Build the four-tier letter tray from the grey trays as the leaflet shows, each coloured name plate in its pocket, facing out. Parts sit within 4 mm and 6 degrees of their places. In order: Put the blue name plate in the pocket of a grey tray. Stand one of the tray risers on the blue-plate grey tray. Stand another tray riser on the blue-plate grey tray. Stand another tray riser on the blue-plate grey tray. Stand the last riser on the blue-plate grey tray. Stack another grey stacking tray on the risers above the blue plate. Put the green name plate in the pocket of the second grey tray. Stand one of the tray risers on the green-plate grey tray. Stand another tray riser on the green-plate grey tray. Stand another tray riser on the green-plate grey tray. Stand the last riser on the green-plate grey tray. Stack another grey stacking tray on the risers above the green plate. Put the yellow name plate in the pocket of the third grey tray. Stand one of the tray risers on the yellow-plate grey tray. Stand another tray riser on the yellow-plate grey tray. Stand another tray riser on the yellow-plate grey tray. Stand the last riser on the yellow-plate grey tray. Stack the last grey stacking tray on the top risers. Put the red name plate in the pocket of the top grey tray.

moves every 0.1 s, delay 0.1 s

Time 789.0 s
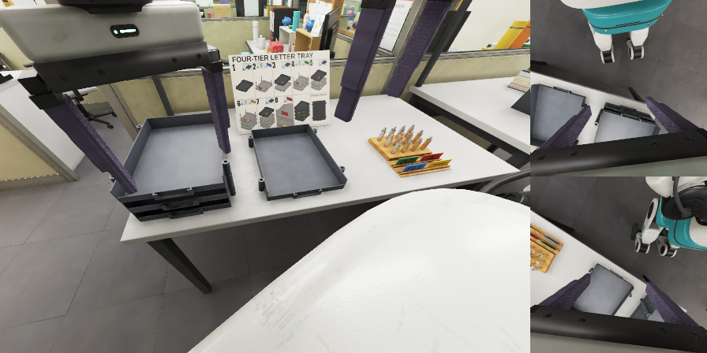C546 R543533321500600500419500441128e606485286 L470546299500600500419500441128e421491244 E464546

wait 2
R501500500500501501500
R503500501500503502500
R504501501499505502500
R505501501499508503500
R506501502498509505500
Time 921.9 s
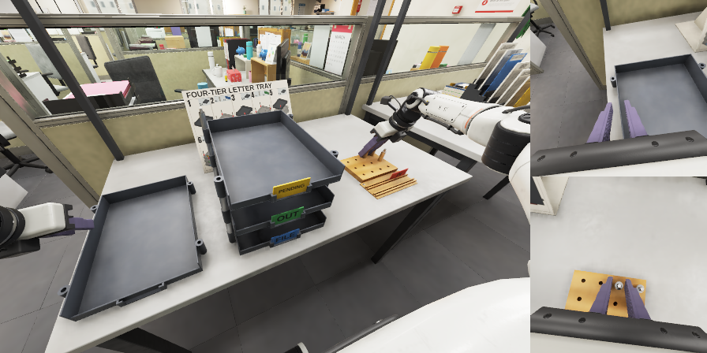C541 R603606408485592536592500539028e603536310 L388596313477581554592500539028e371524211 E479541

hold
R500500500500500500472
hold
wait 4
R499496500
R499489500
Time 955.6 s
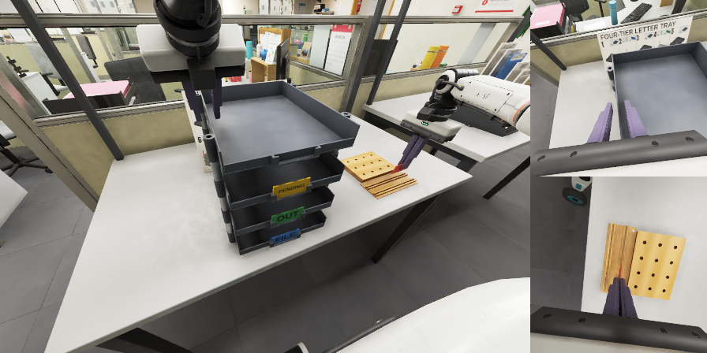C541 R621595376500600501460500592002e613529301 L469539346480581555594500535028e427489259 E479541

R475443485500501499500 L503483492
R474443485500501499500 L503482492
R474443485499501499500e495481499 L502484493
R474443484e492477500 L502487494
R471444483499500499500e490476501 L500489494
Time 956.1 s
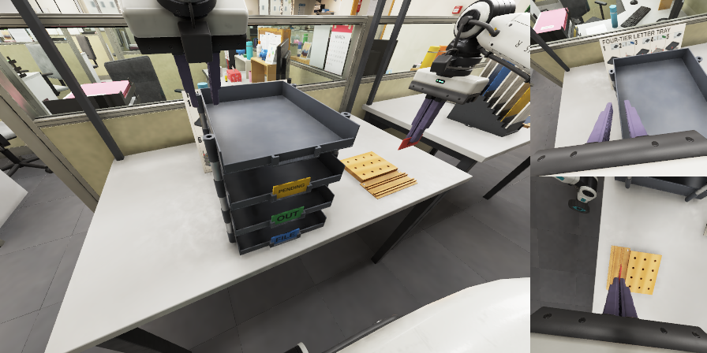C541 R608564368503600502462499592002e616521296 L471530342480581555594500535028e428485256 E479541

R469447482500500499500e489468497 L498492494
R465450480500501499500e487459491 L494494493
R462453478500501499500e484456487 L490495492
R458458475500501499500e483459486 L487496490
R455464474500501499500e482464487 L485497488
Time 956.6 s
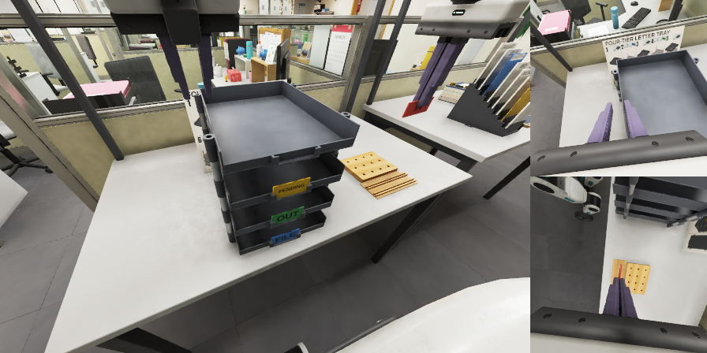C541 R590535358505600503463500593002e609502293 L469525339480581555594500535028e426483253 E479541

R452472472500501499500e483471489 L483496486
R448480470e484477491 L481496485
R446488469500500499500e486484496 L480495484
R445494468e486489501 L479495484
R444498468500500500500e483488501 L480496485
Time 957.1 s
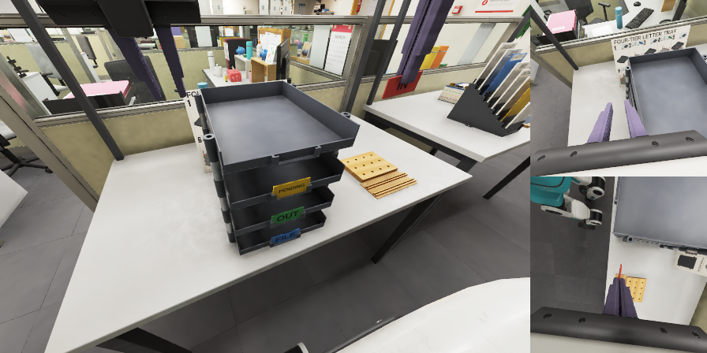C541 R563521342509600504464500593002e600486287 L459523331480581556594499535028e415482246 E479541

R444501468500501500500e478485499 L482496486
R443503468e474484499 L484496487
R444504468500500500500e472484499 L486497489
R448508471e472485499 L488497491
R454511475e474489499 L489498492
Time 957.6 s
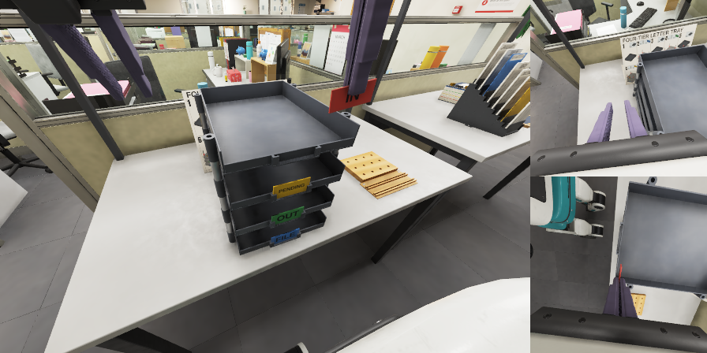C541 R532522323511599505465500594002e587478286 L449521323480581556594499535028e406483239 E479541

R467515482499500501500 L492498494
R479518489 L494499495
R490517495500500501500e498504508 L496499497
R496514499e503508512 L498499498
R499508500e503507509
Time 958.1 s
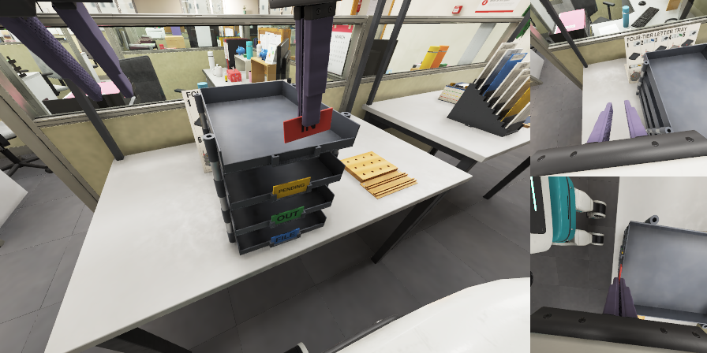C541 R517530314512599504466500594002e579475287 L445520320480581555594500535028e403483236 E479541

L500500500
hold
hold
L500500500
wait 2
R500504500
R499507500
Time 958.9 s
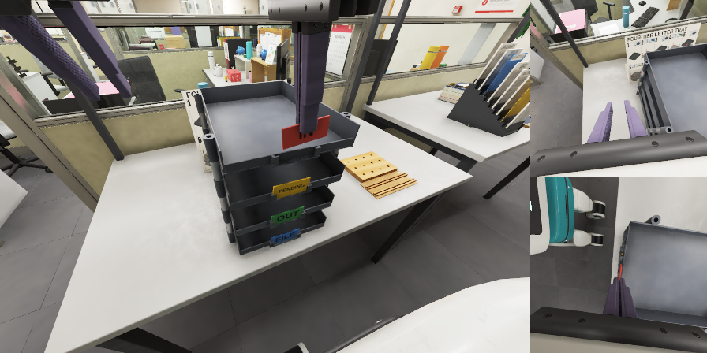C541 R517532314511599504466500594002e580477289 L445520320480581555594500535028e403483235 E479541

R499508500
R499507500
R498504502
R497501503
R495500501
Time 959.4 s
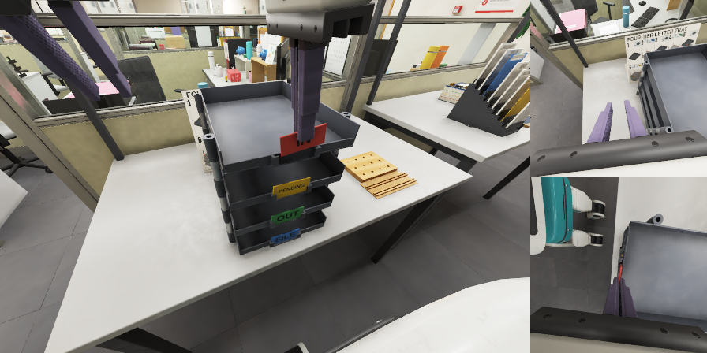C541 R516535315511599504466500594002e580478290 L445520320480581555594500535028e403483235 E479541

R494500499
R494500499
R495501499500500501500
R497502499499500503500
R500502500498500505500
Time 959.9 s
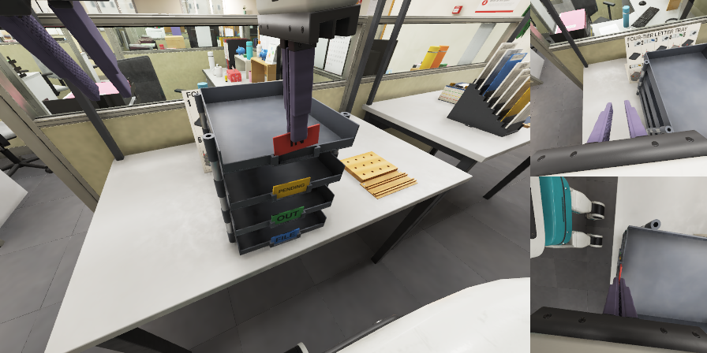C541 R513535314511599504466500594002e577477291 L445520320480581555594500535028e403483235 E479541

R501503500498500506500
R501504500498500506500
R500503500499500504500
R500501500
hold
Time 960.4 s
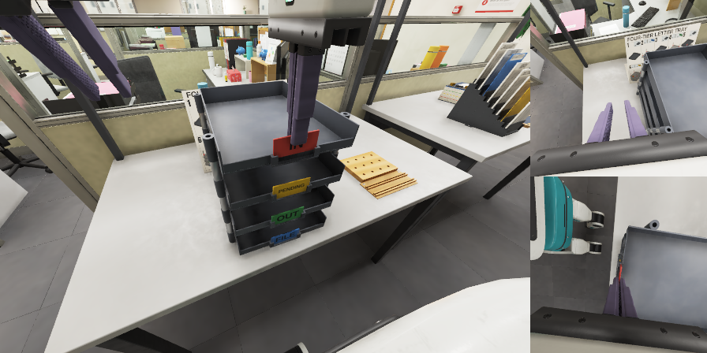C541 R513537314502600501465500594002e583480292 L445520320480581555594500535028e403483235 E479541

hold
hold
R501503500499500501500
R501506500499500502500
R501507500
R501505500500500500526
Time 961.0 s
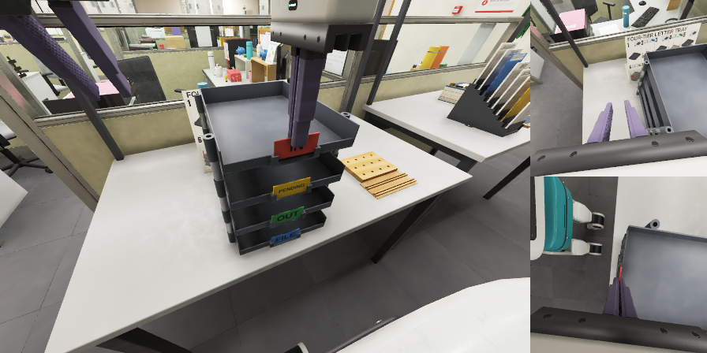C541 R514538314500600500465500594002e585481293 L445520320480581555594500535028e403483235 E479541

hold
hold
hold
R500499500
R500491500e499496496
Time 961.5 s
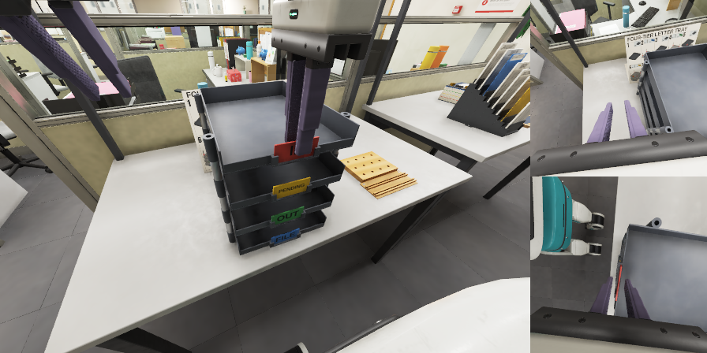C541 R514539314500600500466500594028e585482293 L445520320480581555594500535028e403483235 E479541

R502484500e499494494
R512484500e507498494
R524487502e518504494
R542489504e531512492
R555489504e540518489
